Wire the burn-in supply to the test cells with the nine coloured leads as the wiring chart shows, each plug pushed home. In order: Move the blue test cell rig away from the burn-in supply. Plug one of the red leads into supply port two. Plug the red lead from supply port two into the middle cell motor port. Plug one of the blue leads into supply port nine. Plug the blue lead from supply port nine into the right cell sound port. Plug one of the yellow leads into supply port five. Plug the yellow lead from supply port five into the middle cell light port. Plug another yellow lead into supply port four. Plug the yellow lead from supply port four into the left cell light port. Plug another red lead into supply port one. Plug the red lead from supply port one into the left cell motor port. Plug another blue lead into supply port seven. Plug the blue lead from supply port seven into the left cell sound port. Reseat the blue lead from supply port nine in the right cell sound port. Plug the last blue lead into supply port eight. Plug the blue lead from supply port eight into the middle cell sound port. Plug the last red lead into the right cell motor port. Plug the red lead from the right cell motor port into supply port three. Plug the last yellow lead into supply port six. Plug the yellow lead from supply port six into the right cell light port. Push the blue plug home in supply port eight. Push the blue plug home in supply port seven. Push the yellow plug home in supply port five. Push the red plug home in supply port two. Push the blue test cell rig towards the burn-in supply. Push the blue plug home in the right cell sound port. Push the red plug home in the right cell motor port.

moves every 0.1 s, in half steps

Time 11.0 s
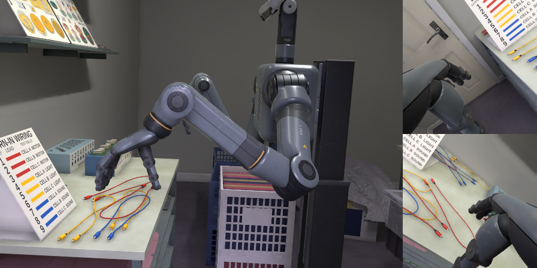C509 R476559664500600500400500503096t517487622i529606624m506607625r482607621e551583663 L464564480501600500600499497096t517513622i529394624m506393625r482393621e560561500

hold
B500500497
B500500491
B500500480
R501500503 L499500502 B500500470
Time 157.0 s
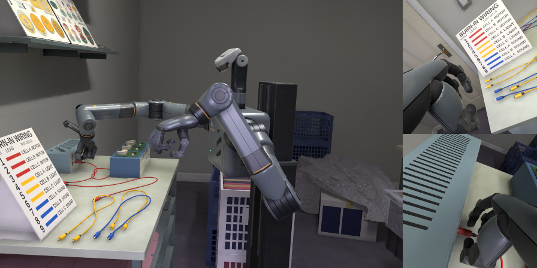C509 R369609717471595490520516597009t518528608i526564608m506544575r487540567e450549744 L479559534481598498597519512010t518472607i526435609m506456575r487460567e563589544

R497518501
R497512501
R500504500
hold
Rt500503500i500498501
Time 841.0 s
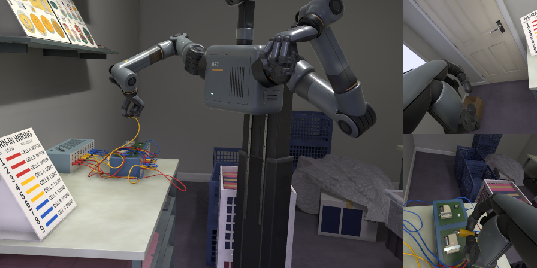C509 R422559733469594514560508579000t517534607i525554609m506545563r486543556e476471756 L549500516484598489580519557010t518472607i526435609m506456575r487460567e618530564

R562544601501510498500t503507497i500493496e552448495
R565548596t502508496i499492495e532436481
R570554589500496500500t502510496i499491494e510436471
R576560584500486500500t502511495i499490493e488442465
R582566575501478498500t503512495i499489493e467460467
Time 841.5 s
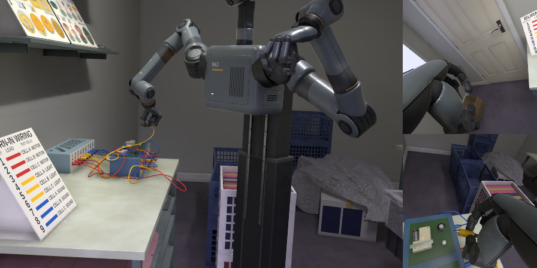C509 R440573759469594515560508579000t517534607i525554609m506545563r486543556e482455750 L549500516484598489580519557010t518472607i526435609m506456575r487460567e618530564

R582570564501470498500t503513494i499488492e446486476
R568576549498466499500e436518490
R552582533497466498500t504512494e433548503
R528586516496468499500
R509586504496468499500
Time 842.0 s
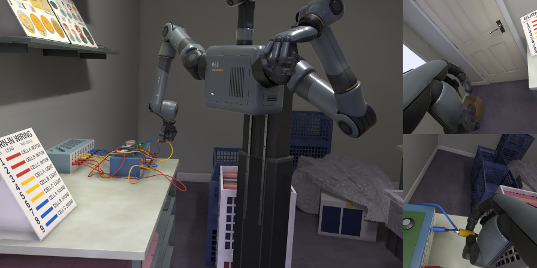C509 R457595771467594503535509593000t517534607i525554609m506545563r486543556e465463748 L549500516484598489580519557010t518472607i526435609m506456575r487460567e618530564

R501574496497472498500
R497558493497480498500
R496532495498490499500
R499510497
Rt503510495i499490493
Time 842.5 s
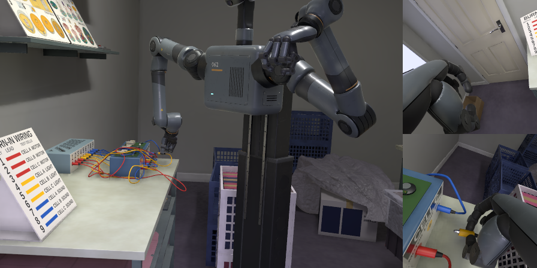C509 R457608770469595495520512597000t517534607i525554609m506545563r486543556e453476746 L549500516484598489580519557010t518472607i526435609m506456575r487460567e618530564

Rt503507497i499493496
R497500501t503506497
R486506500499504502500t503509496i499491495
R476510500501510503500
R470514501501512503500
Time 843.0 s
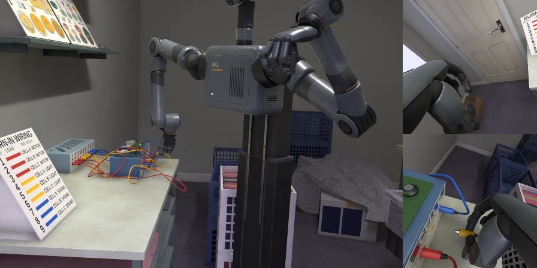C509 R455609770468595497524512596000t517534607i525554609m506545563r486543556e453477746 L549500516484598489580519557010t518472607i526435609m506456575r487460567e618530564

R468514500499512502500
R471508500t502510496i499490494
R476504500t502512495i499488493
R484502501500500500500t503514493i499486491
Rt504516492i499485490
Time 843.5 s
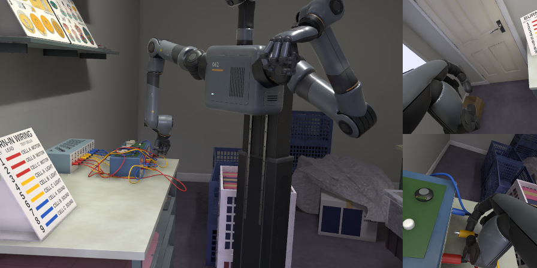C509 R449610770467594499529512595000t516534607i525554609m506545563r486543556e451478745 L549500516484598489580519557010t518472607i526435609m506456575r487460567e618530564

Rt505519491i499483488
Rt505520489i499482486
Rt505521489i498481486
Ri499480485
hold
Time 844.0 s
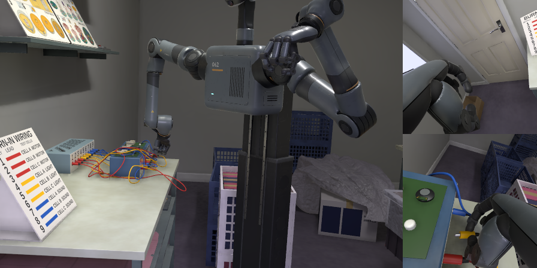C509 R449610770466594499530512595000t513535607i524553609m506545563r486543556e451478745 L549500516484598489580519557010t518472607i526435609m506456575r487460567e618530564

hold
hold
hold
hold
R496502502499502497500t509521489
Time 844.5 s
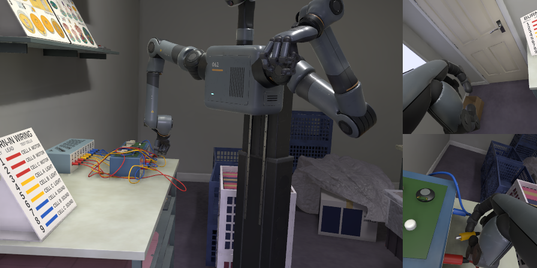C509 R448610770466594499529512595000t512536606i524552609m506545563r486543556e451478745 L549500516484598489580519557010t518472607i526435609m506456575r487460567e618530564

R496500502499504494500
R493500503500508490500
R491500503499512487500
R484500501498510492500
R481500499
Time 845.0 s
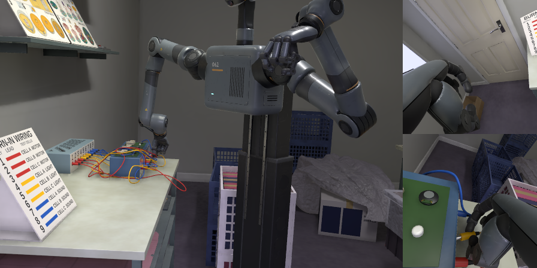C509 R447610770474596501538510592000t512536607i524552609m506545563r486543556e452477745 L549500516484598489580519557010t518472607i526435609m506456575r487460567e618530564

R486500500
hold
hold
hold
hold
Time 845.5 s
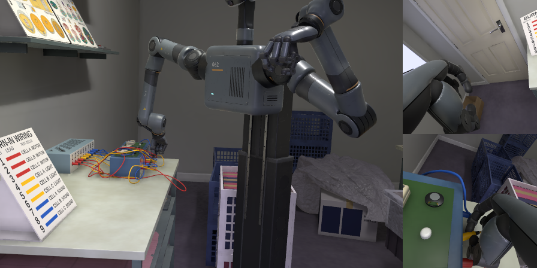C509 R446610770474596500538510592000t511537606i524552609m506545563r486543556e452477745 L549500516484598489580519557010t518472607i526435609m506456575r487460567e618530564

R508502498
R520502499500498500500
R530498501
R538494502500496500500
R543490501500494500500t509519490i498481486
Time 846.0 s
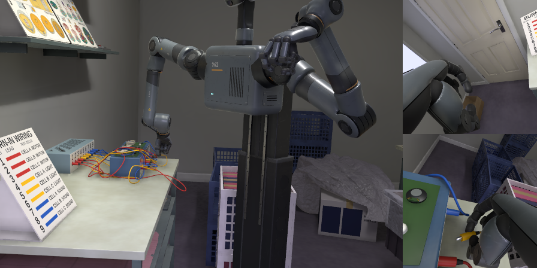C509 R452609770474596500536510593000t511537607i524552609m506545563r486543556e453476745 L549500516484598489580519557010t518472607i526435609m506456575r487460567e618530564

R547488498500494500500t508515493i499485490m500500499
R546488497500494500500t508510496i499489493r500501499
R540490498500494500500
R524494500r500500501 L500500500
Rm500500501r500499501
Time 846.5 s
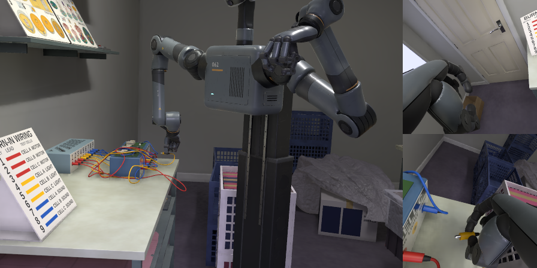C509 R462607770474596498532510594000t513535608i524553610m506545562r486543556e454474746 L549500516484598489580519557010t518472607i526435609m506456575r487460567e618530564

hold
hold
R496492471500492500500
R494484438501484498500
R490484408503476499500
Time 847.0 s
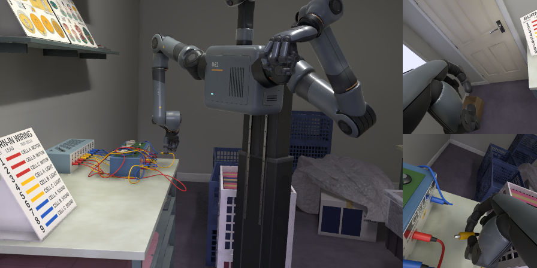C509 R461604761475597497524509597000t513535608i524553610m506545563r486543556e455473747 L549500516484598489580519557010t518472607i526435609m506456575r487460567e618530564

R487490387503468499500t505513493i499487491
R487496377503466499500t505515492i499485490
R487500377503466499500t506517491i499484488
R486502374501466498500t507519489i499482486
R489504374500466500500t508521488i499481485
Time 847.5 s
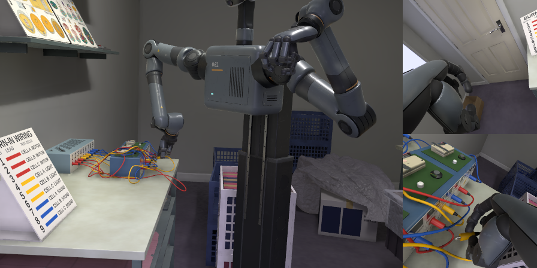C509 R458603728478597491492507599000t511536607i524552610m506545563r486543556e447481742 L549500516484598489580519557010t518472607i526435609m506456575r487460567e618530564

R489504374502468501500i498480484
R491506375503468499500t509521488
R491508375503468499500t509519490i498482486
R491512375502468501500t510517491i499484487
R493514376500468500500t509513494i499487491m500500499r500501499
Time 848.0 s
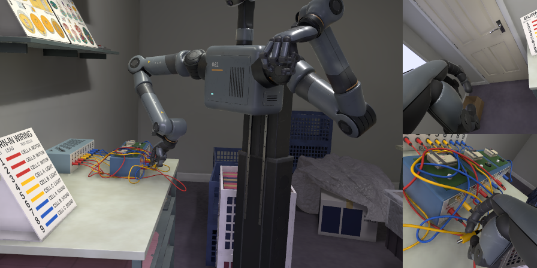C509 R456606694481597487462505592000t510537607i524551610m506545563r486543556e433500725 L549500516484598489580519557010t518472607i526435609m506456575r487460567e618530564

R493516376500468500500t508509496i499490493
R495522380503470499500
R496530388502472501500
R497536416500478500500t508511495m500500501r500499501e495542426
R497536447500486500500t508512495
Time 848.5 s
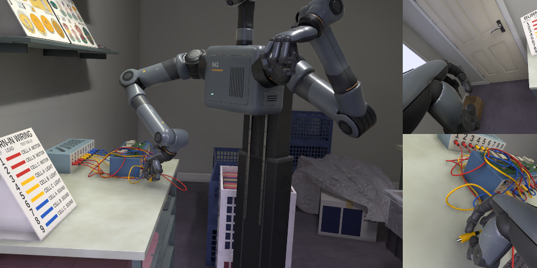C509 R455614666485598485440503580000t510536607i524551610m506545563r486543556e428516702 L549500516484598489580519557010t518472607i526435609m506456575r487460567e618530564

R499528477t508514493i499487491
R499520494t508513494i499488492
R500516500t508511495i499490493
R502514501500498500500t506508497i499492495
R500508500t502503499i500497498
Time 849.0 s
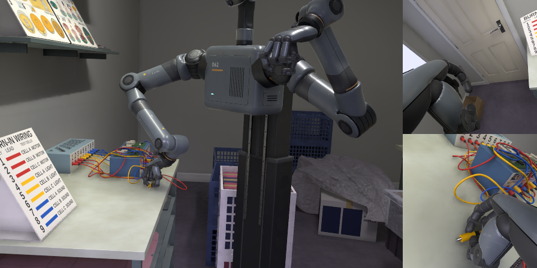C509 R455618664485598485439503579000t511536607i524552610m506545563r486543556e429520698 L549500516484598489580519557010t518472607i526435609m506456575r487460567e618530564

R500506500t500499500i500500501
Ri500501500
Rt500498500i500502500
Rt500497501i500502500
Rt502494501i501507500m500500502r500499502
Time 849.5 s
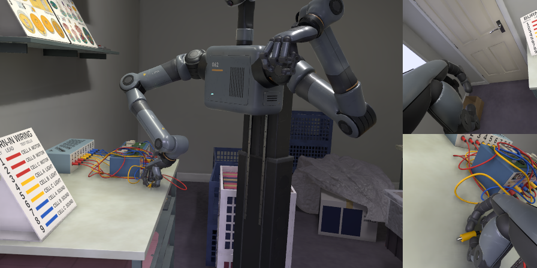C509 R455618664485598484439503579000t510534606i525555610m506545563r486543556e429520698 L549500516484598489580519557010t518472607i526435609m506456575r487460567e618531564

Rt504488501i502514499m500499505r500499505
Rt506487502i501514499m500498507r500498506
Rt506489502i501511499m500499508r500498506
R500500500t506493501i500502500m500500506r500499505
R501488503499498502500t503501501i500497500m500501505r500500504
